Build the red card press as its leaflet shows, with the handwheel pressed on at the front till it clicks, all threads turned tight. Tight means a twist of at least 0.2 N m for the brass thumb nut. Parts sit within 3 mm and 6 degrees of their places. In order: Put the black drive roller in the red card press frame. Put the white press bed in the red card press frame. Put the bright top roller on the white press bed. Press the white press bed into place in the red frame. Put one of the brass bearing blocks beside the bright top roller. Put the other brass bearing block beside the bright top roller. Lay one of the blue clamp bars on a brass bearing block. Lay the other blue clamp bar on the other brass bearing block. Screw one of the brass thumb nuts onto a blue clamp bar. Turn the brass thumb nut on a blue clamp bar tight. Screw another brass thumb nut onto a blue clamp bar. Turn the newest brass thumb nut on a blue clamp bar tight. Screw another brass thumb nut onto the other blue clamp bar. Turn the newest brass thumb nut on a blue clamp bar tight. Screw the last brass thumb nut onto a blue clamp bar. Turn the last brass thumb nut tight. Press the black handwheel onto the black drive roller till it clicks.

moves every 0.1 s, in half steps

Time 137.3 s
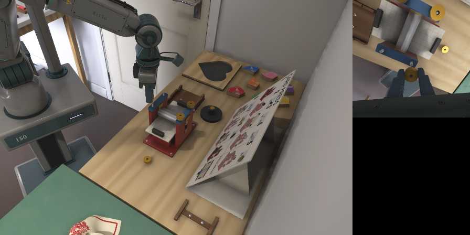C546 R486641411500600500497500400024e406548397

hold
R506504497
R508508497
R510512498
R507514498
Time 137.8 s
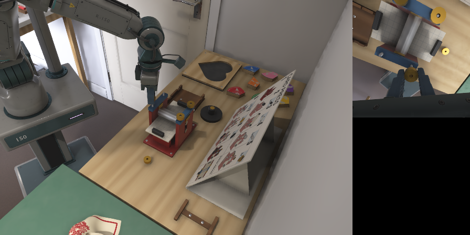C546 R488642411500600500496500400024e408549396

R504516498
R501516499
R500514500
R499512501
R500512500
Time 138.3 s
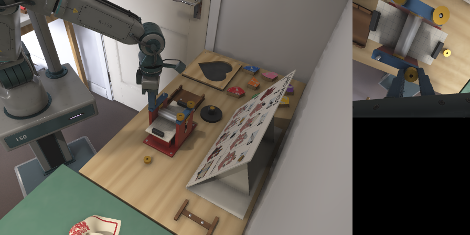C546 R488646411500600500496500400024e410551395

R500510500
hold
hold
hold
R500500500500546500500
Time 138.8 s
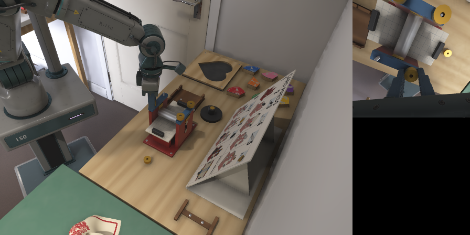C546 R488647411500600500494500400024e410551395

R500500500500590500500
R500500500499612499500
R500500500497614500500
R500500500497614500500
R500500500497614500500
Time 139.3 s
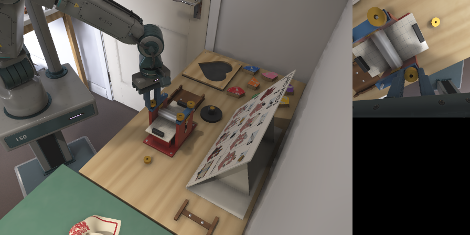C546 R488647411500600500413500451024e411548403

R500500500497614500500
R499500499499614501500
R499500499499614501500
R499500499497614500500
R500500500499614501500
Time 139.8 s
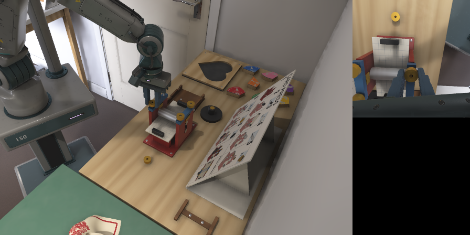C546 R488647411500600500413500549024e411546410

R500500500499614501500
R500500500497614500500
R500500500497614500500
R500500500497614500500
R500498500499614499500
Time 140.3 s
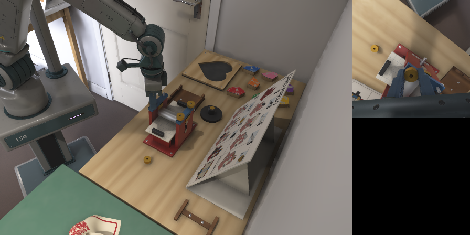C546 R489648411500600500496500600024e413546416

R499498499499614499500
R499498499497614500500
R499498499497614500500
R500498500497614500500
R500498500497614500500
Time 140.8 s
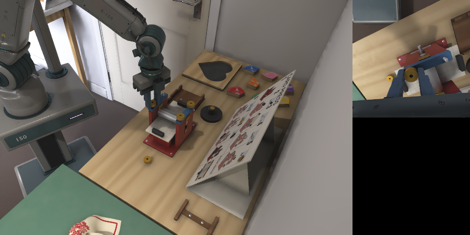C546 R488648411500600500583500556024e413545421

R500498500497614500500
R500498500497614500500
R500498500497614500500
R500498500497614500500
R500498500497614500500
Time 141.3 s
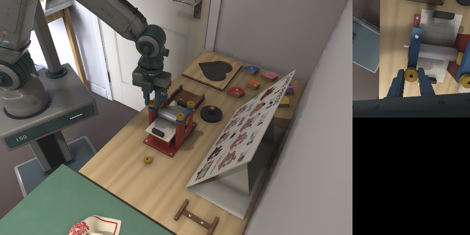C546 R488648411499600500591501458024e414545426

R500498500499614499500
R500498500499614499500
R500498500496614499500e504502528
R500498500496610499500
R500498500499586499500
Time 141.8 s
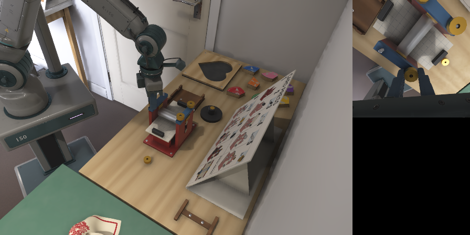C546 R488648411499600500515500401024e415546432

R500498500499560499500
R500498500499546499500
R500498500499544499500
R499498499499542499500e507506539
R500496500499530499500e509508546
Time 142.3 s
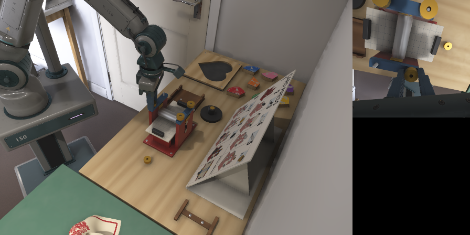C546 R488648411500600501474501404024e416547437

hold
hold
hold
R500496500500500500510
hold
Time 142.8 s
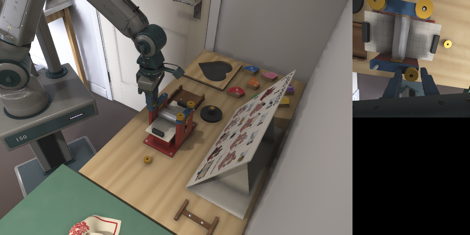C546 R488647411500600501471501404034e417547440

R499500499
hold
R499502499500482500500
R500500500500442500500
R500500500500404500500
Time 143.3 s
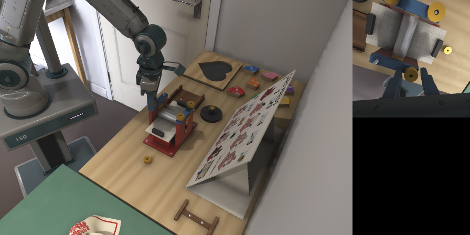C546 R488648411500600500497500400034e417547439

R500500500500388500500
R499500499501386501500
R500500500501386501500
R500500500503386500500
R500500500501386499500
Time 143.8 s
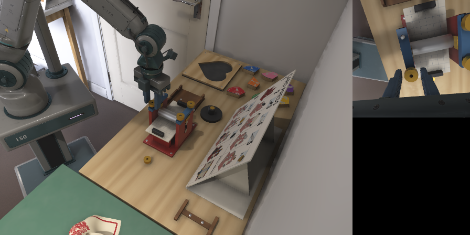C546 R488648411500600500584500445034e415546432

R500500500500386500500
R500500500501386501500
R500500500501386501500
R500500500501386501500
R500500500500386500500
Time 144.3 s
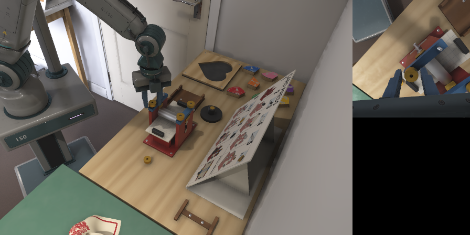C546 R488648411500600500590500543034e414545426

R500500500501386501500
R500500500501386501500e497500486
R500500500503386500500
R500500503503386500500
R499500499500388500500
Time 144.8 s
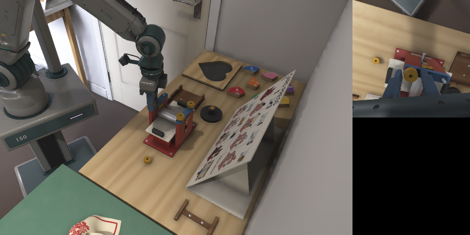C546 R488648411500600500510500599034e413545422

R499500499500386500500
R500500500501386501500
R500500500501386501500
R500500500500386500500
R499500501501386499500
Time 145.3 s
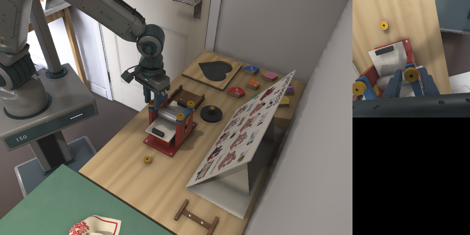C546 R488648411500600500421500561034e412546416

R497500500503386500500
R499500499501386501500
R500500500500386500500e498502484
R500500500500386500500
R500500500503386500500
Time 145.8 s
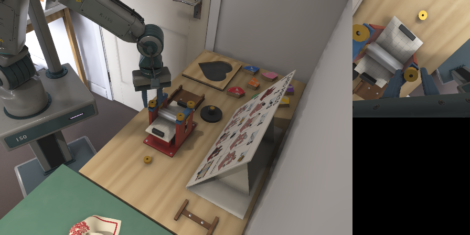C546 R488648411500600500407500464034e412546411

R500500497503386500500
R499500499500386500500
R499500501500386500500
R500500500501386501500
R500500497503404500500
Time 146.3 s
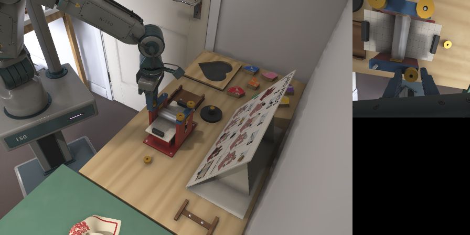C546 R488648411500600500481500402034e411548404

R500500500501446499500
R500498500500482500500
hold
R500500500
R499500501500502500466
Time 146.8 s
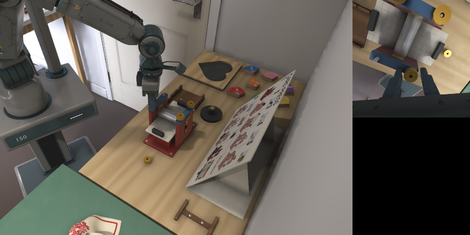C546 R488648411500600500496500400033e411549401

R499500501
hold
hold
R500500500500516500500
R500500500500558500500
R500500500499596499500
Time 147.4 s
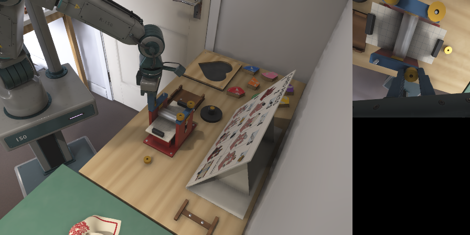C546 R488648411500600500479500402025e411548403

R500500500499612499500
R500500500497614500500
R500500500499614501500
R499500499499614501500
R499500499497614500500
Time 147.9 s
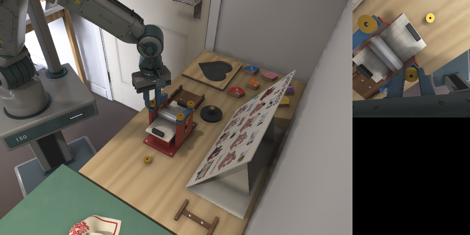C546 R488648411500600501406501466025e411546410

R499500499497614500500
R500500500499614501500
R500500500499614501500
R500500500499614501500
R500500500499614501500
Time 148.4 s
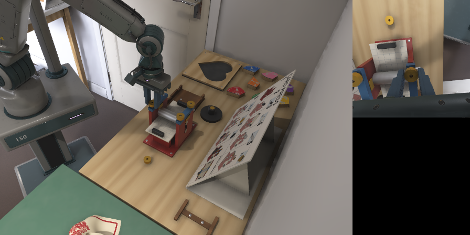C546 R488648411500600500422500563025e412546416

R500500500500614500500
R500500500500614500500
R500500500497614500500
R500500500497614500500
R500500500499614499500
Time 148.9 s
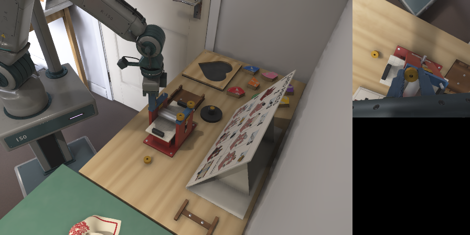C546 R488648411500600500513500599025e413545421

R500500500499614499500
R499500499497614500500
R499500499499614501500
R499498499499614501500
R500498500497614500500
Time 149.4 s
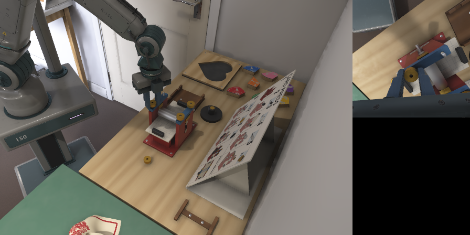C546 R488648411500600501591500541025e414545425

R500498500497614500500
R500498500497614500500
R500498500500614500500
R500498500499614499500e505502527
R500498500499614499500
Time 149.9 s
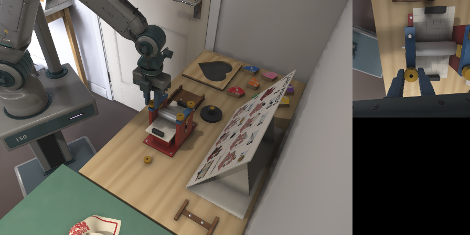C546 R488648411500600500583500444025e415546431

R500498500499614499500
R500498500499614499500
R500498500499614499500
R500498500497614500500
R500496500497598500500e505506532
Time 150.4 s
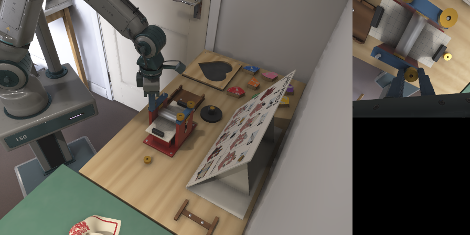C546 R488648411500600501495501400025e417547437

R500496500497556500500
hold
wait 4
R499494499
hold
hold
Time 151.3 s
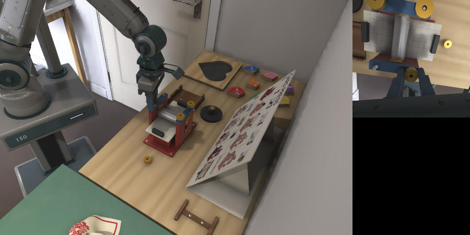C546 R488648411500600500471500404025e417547440

R499492499499500499510
R499492499499500499509
hold
hold
R500502500501484501500
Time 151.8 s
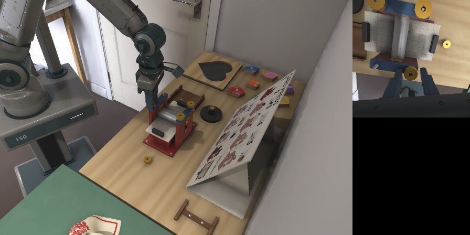C546 R488647411500600500471500404034e416547440

R500502500501442501500
R500502500500404500500
R500500500500388500500
R499500501501386501500
R500500500501386501500
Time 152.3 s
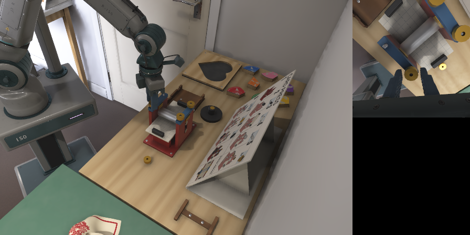C546 R488647411500600500546500411034e416546435

R501500499501386501500
R500500500503386500500
R500500500503386500500
R500500500500386500500
R500500500500386500500
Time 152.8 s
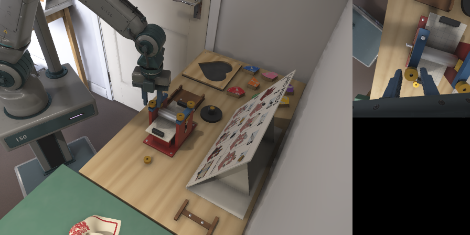C546 R488647411500600500600500493034e414545429

R500500500501384501500
R499500499501384501500
R500500500501386501500
R500500500503386500500e498500487
R500500500503386500500
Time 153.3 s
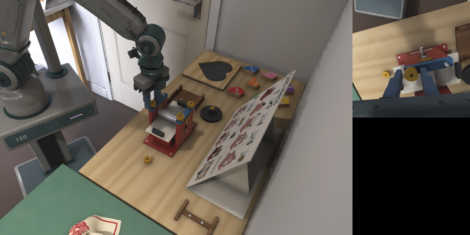C546 R488647411500600500557500582034e414545424

R499500501500386500500
R499500501500386500500
R500500500500386500500
R500500500501386501500
R500500500501386501500
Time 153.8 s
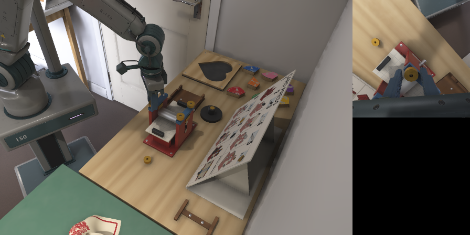C546 R488647411500600500460500591034e413545419

R500500500501386501500
R499500499501386499500
R499500499501386499500
R499500499500386500500
R500500500501386501500
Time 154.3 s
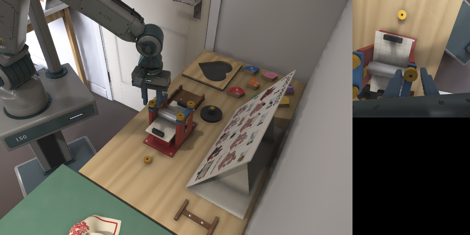C546 R488647411500600500401500513034e412546413

R500500500501386501500
R499500499501386501500
R499500501501384499500
R500500500501384499500e497504480
R499500499501386501500
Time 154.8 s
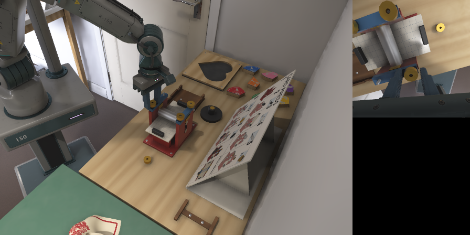C546 R488647411500600500438500422034e411547407

R500500500501386501500
R501500499501404499500
R500500500501444499500
Re498504487
hold
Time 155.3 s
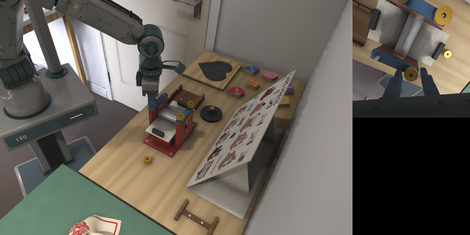C546 R488647411500600500499500400034e411549401

hold
hold
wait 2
R499502499
hold
hold
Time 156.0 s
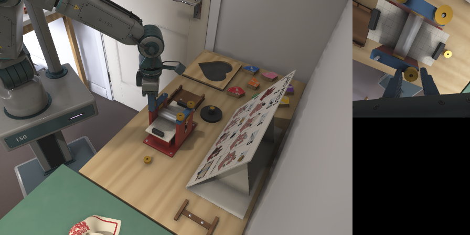C546 R488648411500600500498500400034e411549401

hold
R500500500500500500466
hold
hold
hold
R500500500500516500500
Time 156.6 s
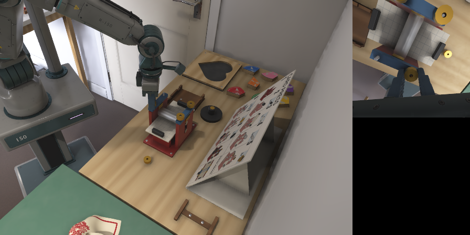C546 R488648411500600500498500400024e411549401

R500500500500558500500
R500500500499594501500
R500500500499608501500
R500500500497610500500
R500500500497610500500
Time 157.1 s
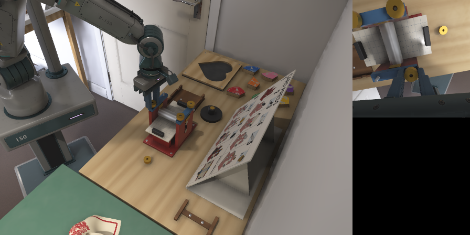C546 R488648411500600501430501428024e411547406

R499500499497610500500
R499500499499610501500
R499500499499610501500
R499500499499612501500
R499500499499612501500
